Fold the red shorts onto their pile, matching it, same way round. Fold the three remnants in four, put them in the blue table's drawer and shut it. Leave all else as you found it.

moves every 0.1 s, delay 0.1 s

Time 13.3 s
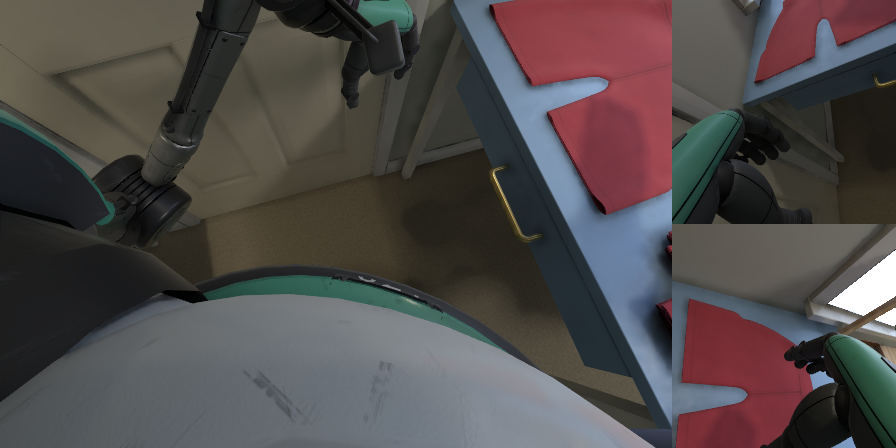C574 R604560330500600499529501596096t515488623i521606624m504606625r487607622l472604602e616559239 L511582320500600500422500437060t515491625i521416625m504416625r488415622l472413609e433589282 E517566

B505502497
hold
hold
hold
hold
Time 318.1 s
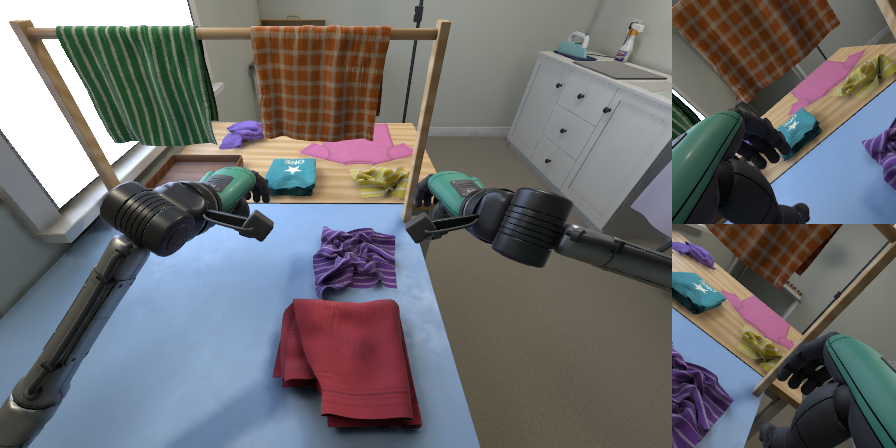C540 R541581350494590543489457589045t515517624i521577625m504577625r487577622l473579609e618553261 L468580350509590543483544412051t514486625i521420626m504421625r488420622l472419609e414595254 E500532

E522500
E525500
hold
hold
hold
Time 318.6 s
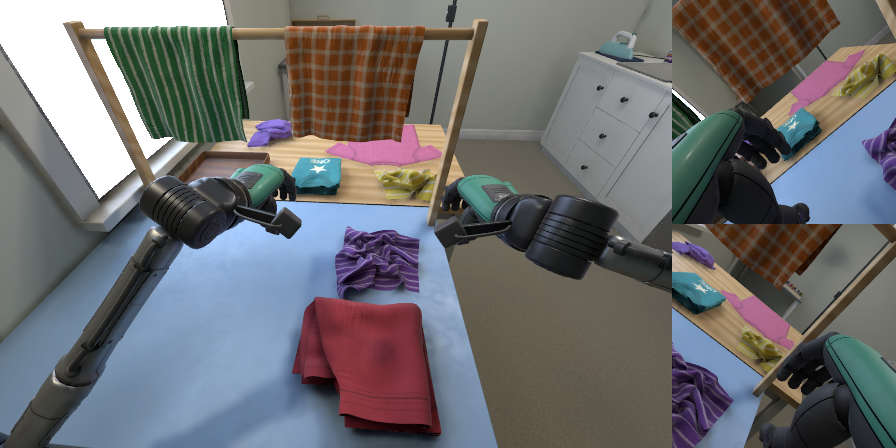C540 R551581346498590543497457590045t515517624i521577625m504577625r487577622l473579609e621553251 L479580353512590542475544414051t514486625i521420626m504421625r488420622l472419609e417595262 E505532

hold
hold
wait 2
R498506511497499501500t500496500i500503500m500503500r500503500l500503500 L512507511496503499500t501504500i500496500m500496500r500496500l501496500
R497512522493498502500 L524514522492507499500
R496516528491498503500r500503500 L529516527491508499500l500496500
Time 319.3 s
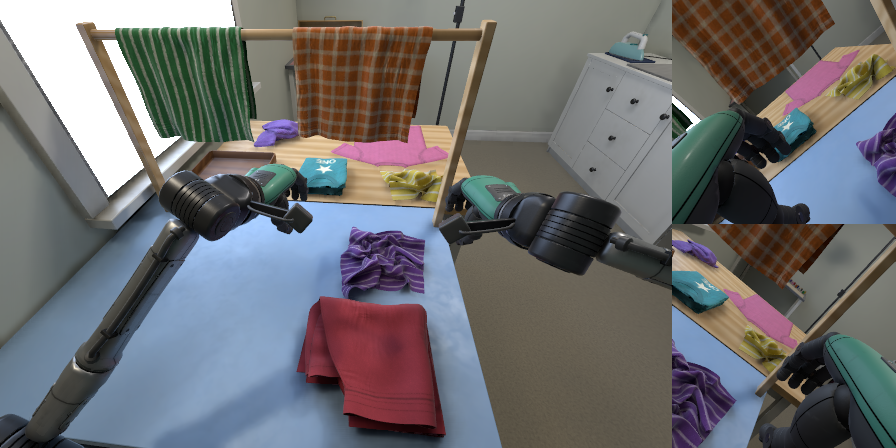C540 R552583349497591541497459591048t515516624i521578625m504578625r487579622l473581609e620554251 L484582356515592537472540413054t515488625i521419626m504419625r487418622l472417609e419595265 E506532

R496516528492498503500 L529516527491508499500
R496514526492498503500 L529516526491508498500
R496513525492498503500 L528515526491508498500
R496514525492498502500 L529515526491508498500
R497515525493498502500 L528516525491508499500
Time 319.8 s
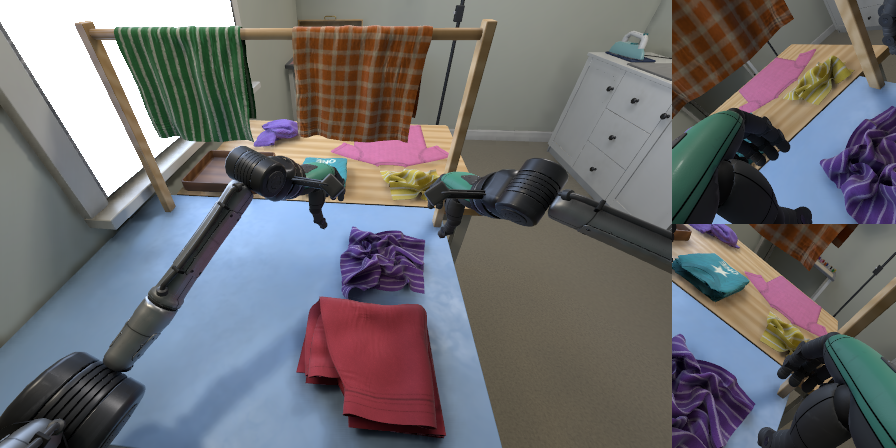C540 R550591362491596526496474596051t515513624i521580625m504580625r487581622l473582609e612556262 L498591368520596520460526412058t515490625i521417626m504417625r487416622l472414609e431589278 E506532

R498516521494498502500e486499516 L521517520493507499500
R498516515495498501500 L513516514495505499500e510487513
R498515512496499500500 L508516511496505500500e504486512
R498515511496499500500 L507516511496505500500e507487511
R499516512495499500500 L508516512496504500500
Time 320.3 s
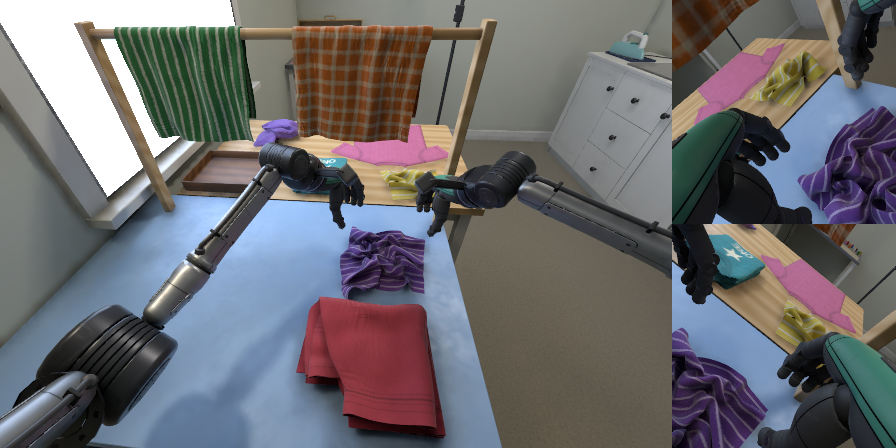C540 R548601372488598513493486599052t515513624i521580625m504580625r487581622l473582609e605557271 L508601378522597503449514415058t515490625i521417626m504417625r487416622l472414609e440581288 E506532

R500517512495499500500 L508517512496504500500
R499516512496499500500 L509516512496505500500
R499515511496499500500 L508515510496504500500
R499509507 L505509506498502500500
hold
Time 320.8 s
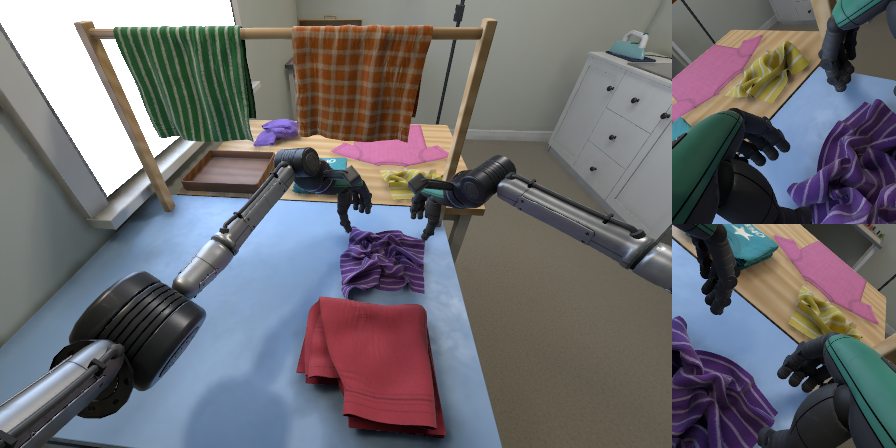C540 R548610378488599504491495599052t515513624i521580625m504580625r487581622l473582609e596558276 L513610384522597493442507419058t515490625i521417626m504417625r487416622l472414609e449573293 E506532

hold
R500499499500500500500
hold
hold
R500508500 L500508500
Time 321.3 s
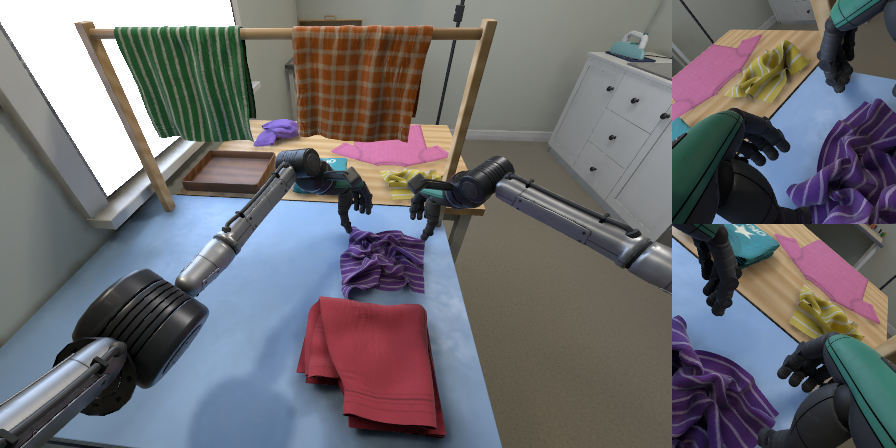C540 R548610378488599504491495599052t515513624i521580625m504580625r487581622l473582609e596559277 L513610384522597494442508419058t515490625i521417626m504417625r487416622l472414609e450572294 E506532

R499516500 L500516501
R499520500 L500520502
R499519500 L500519502
R500515500 L500515501
R500510500 L500510499
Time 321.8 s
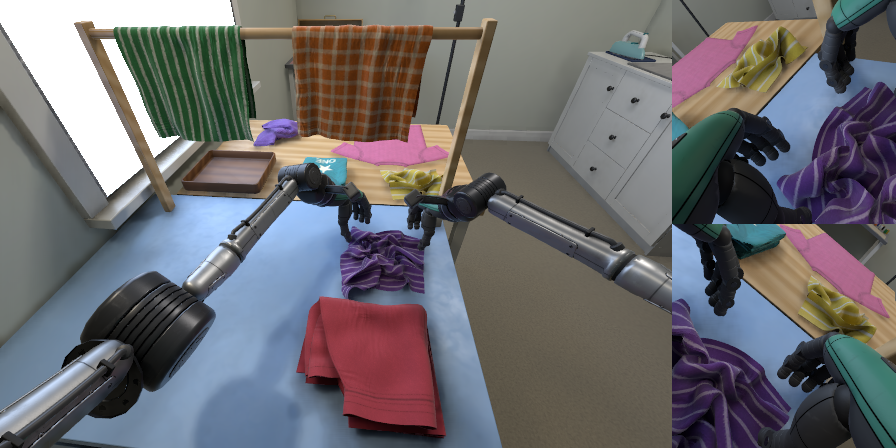C540 R547619378488599504491495599052t515513624i521580625m504580625r487581622l473582609e594562277 L513619385522597493442508419058t515490625i521417626m504417625r487416622l472414609e452573293 E506532

R500508499 L500508499
R500507499 L500508500
R500504500
hold
Lt499499500
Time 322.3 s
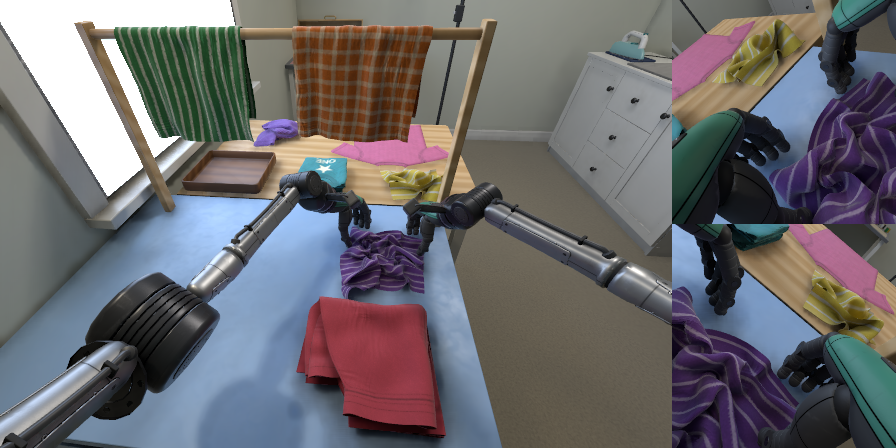C540 R548623378488599504491495599052t515513624i521580625m504580625r487581622l473582609e593563277 L513622385522597494442508419059t516490625i521417626m504417625r487416622l472414609e453573293 E506532

R500500500
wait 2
Rt500506500i500495500m500495500r500495500l500495500 Lt499495500i500505500m500505500r500505500l500505500
hold
Ri500495500m500495500r500495500l500495500 Lm500505500r500505500
Rt500504500i500495500m500495500r500495500l500495500 L500501500t500496500i500505500m500505500r500505500l500504500
Rt500504500i500496500m500495500r500495500l500495500 Lt500496500i500505500m500505500r500505500l500505500
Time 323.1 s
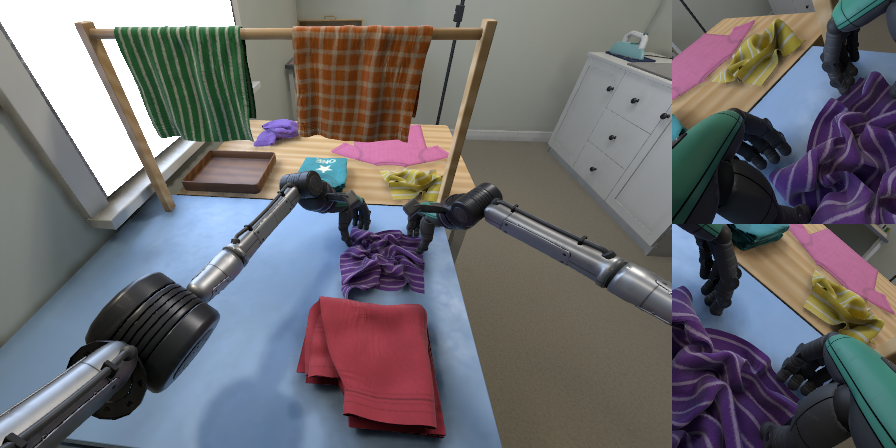C540 R548623378488599504491495599041t515519624i521575625m504575625r487576622l473577609e593564277 L513622385522597493442507419051t515487625i521421626m504422625r488421622l472419609e453573293 E506532

Rt500504500i500496500m500495500r500495500l500495500 Li500506500m500505500r500505500
Rt500504500i500496500m500495500r500495500l500495500 Lt500495500i500506500m500505500r500505500l500505500
Rt500504500i500496500m500495500r500495500l500495500 Lt500495500i500506500m500505500r500505500l500505500
Rt500505500i500496500m500495500r500495500l500495500 Lt500495500i500506500m500505500r500506500l500505500
Rt500505500i500496500m500495500r500495500l500495500 Lt499494500i500506500m500505500r500505500l500505500
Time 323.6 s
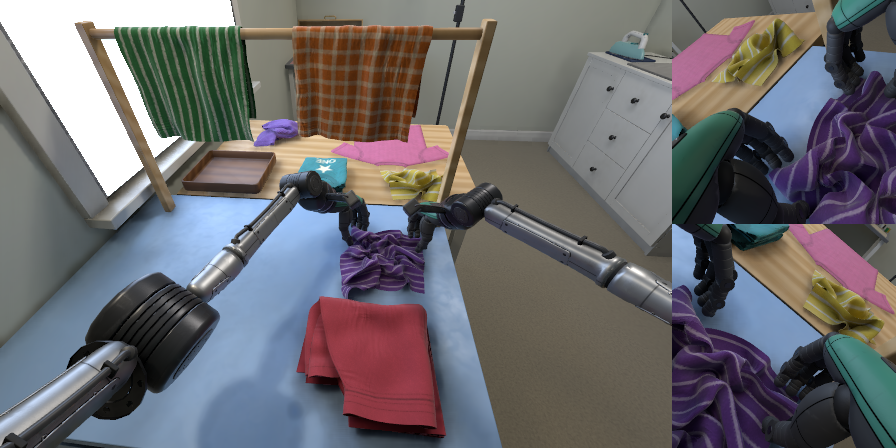C540 R548623378488599504491495599028t515524625i521568625m504567625r487568622l473569609e593564277 L513622385522597493442507419039t516484625i521430626m504430625r488429622l472427609e453573293 E506532

Rt500505500i500496500m500495500r500495500l500495500 Lt499494500i500506500m500505500r500506500l500505500
Rt500505500i500496500m500495500r500495500l500495500 Lt499493500i500506500m500505500r500506500l500505500
Rt500505500i500496500m500495500r500495500l500495500 Lt500493500i500506500m500505500r500506500l501505500
Rt500505500i500495500m500495500r500495500l500495500 Lt500492500i500506500m500506500r500506500l501506500
Rt499505500i500495500m500495500r500494500l500495500 Lt500492500i500507500m500506500r500506500l500506500
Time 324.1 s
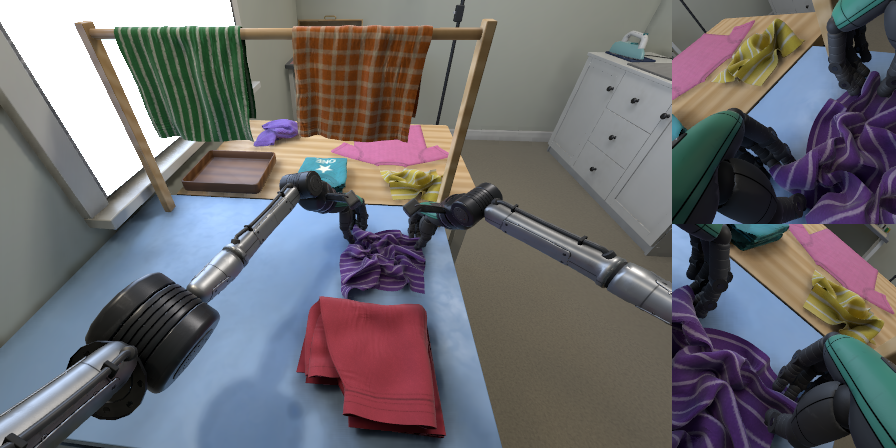C540 R548623378488599504491495599014t516532625i521562625m504559625r487560622l473562609e593564277 L513622385522597493442508419023t515476625i521439626m504437626r488438622l472434609e453573293 E506532

Rt499505500i500495500m500495500r500494500l500495500 Lt500492499i500507499m500506499r500506500l500505500
Rt500505500i500495500m500495500r500494500l500495500 Lt500492499i500507499m500506499r500506500l500505500
Rt500505500i500495500m500495500r500494500l500495500 Lt500493500i500506500m500505500r500506500l500506500
Rt500505500i500495500m500495500r500494500l500495500 Lt500495500i500504500m500504500r500506500l500505500
Rt500506500i500495500m500495500r500495500l500495500 Lt500495500i500505499m500504500r500506500l500506500
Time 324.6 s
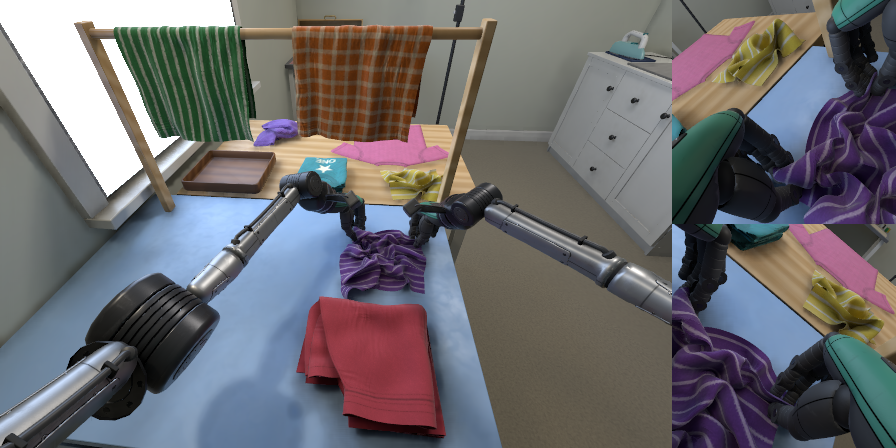C540 R548623378488599504491495599001t515538625i521556625m504553625r487552622l473555609e593564277 L513622385522597494442508419004t515466625i521448625m504446625r487446622l472442609e453573293 E506532

Rt500507500i500494500m500495500l500496500 Lt500493500m500505500r500505499l500506500
Rt500507499i500493498 Lm500505500l500506500
Rt500511496m501496498 Lt500492499m500504500
Rt502530488i498483493m501491495 Lt500492499i499502499m500501500r500501500
Rt505545478i497477489m501488493 Lt502480492i498510496m500504497
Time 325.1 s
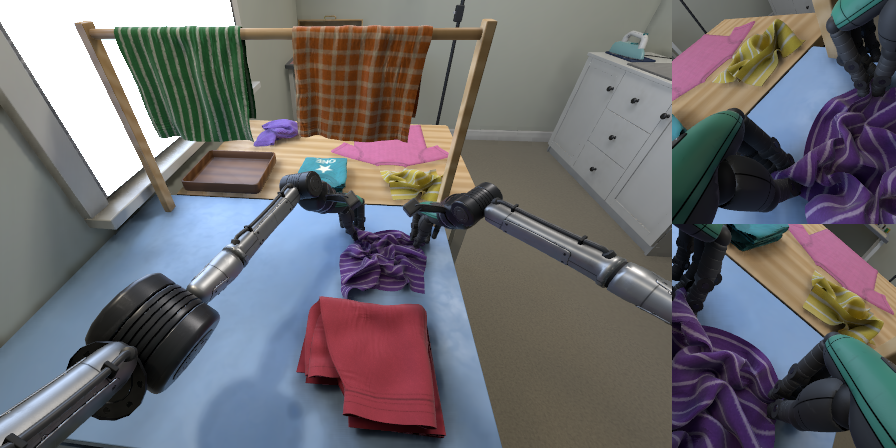C540 R548622378488599504491495599000t515538626i521551626m504548626r487547622l473549609e593563277 L513622385522597494442508419000t515462626i522449626m504451626r487453621l472451610e453573293 E506532

Rt506549473i496475487m501487492 Lt504466483i497518492m501508495
Ri494477488 Lt506456473i497525487m501512493
Rt506546474i495475487 Lt506457474
Lt506459475
hold
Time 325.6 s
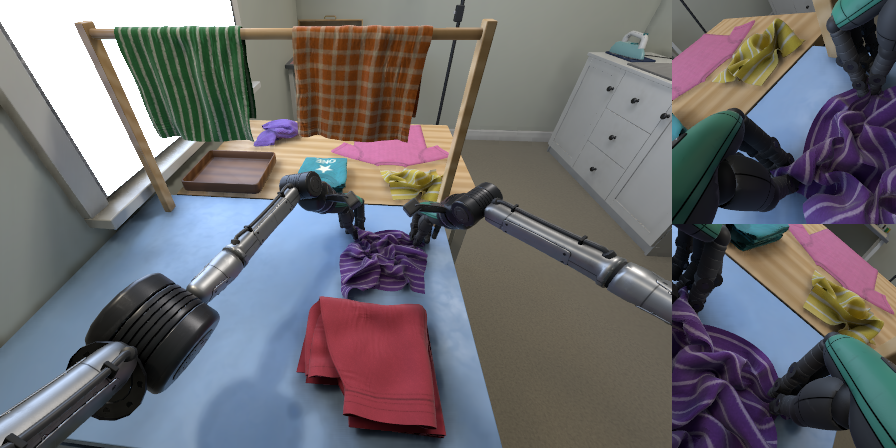C540 R548622378488599504491495599000t515543625i522552626m505550626r487547622l473549609e593564277 L513622385522597494442508419000t515458625i522448626m506450625r487453621l472451609e453573293 E506532

Lt506462478i496524488m499512494
Lt504469484i497520491m499509495
Lt503476490i498515494m499507497
Lt502479492i498514495
hold
Lt502476489i495514494m500508496
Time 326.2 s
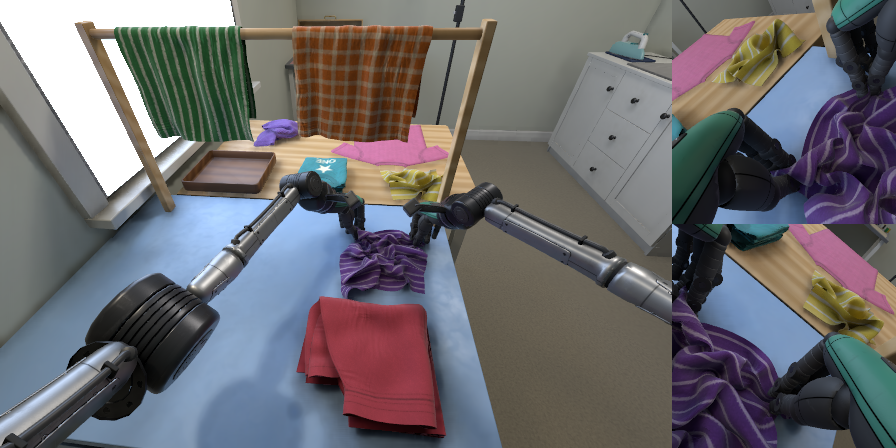C540 R548622378488599504491495599000t515543625i522552626m505550626r487547622l473549609e593564277 L513622385522597494442508419000t516459625i524450626m505451626r487453621l472451609e453573293 E506532

Lt503471487i495516493m500509496
Lt504467484i496518492m500510495
Lt505465482i498521490
Lt506462479i498523489m502511494
Lt506460477i498524488
